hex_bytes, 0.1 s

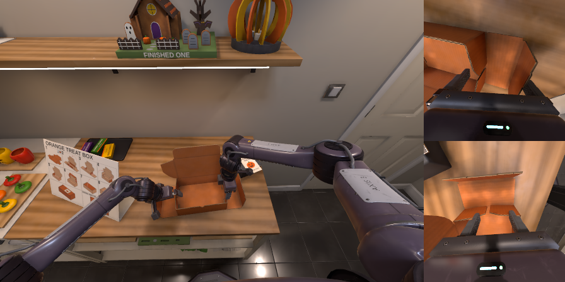R 68 705 360, -2 100 -3, 14 -2 -99, 65. L -205 742 338, 20 94 29, -96 25 -13, 110. Base. Head -7 46. Camera 785, 0 72 70, 100 0 0

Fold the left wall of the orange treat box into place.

80080080080080080065F80C7D982C800800800000800800800800800
